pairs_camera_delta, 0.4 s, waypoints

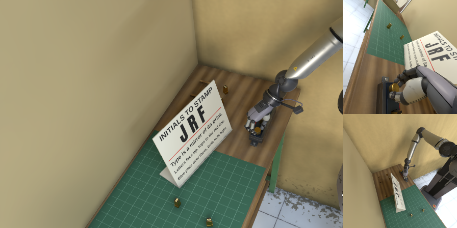R 296 52 1213, 13 66 74, -93 33 -13, 20, tips 11 22 105, 20 54 105, 5 54 105, -8 36 47. Base. Camera 1023, -13 -66 -74

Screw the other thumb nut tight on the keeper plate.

position x=+0 y=-2 z=+0 rotation rx=-6.9 ry=-32.5 rz=-36.9 grip=+10 thumb thumb_x=+1 thumb_y=-4 thumb_z=-1 index index_x=+0 index_y=+6 index_z=+0 middle middle_x=+0 middle_y=+6 middle_z=+0 ring ring_x=+0 ring_y=-1 ring_z=+4 | base forward=+0 left=+0 turn_left=+0.0
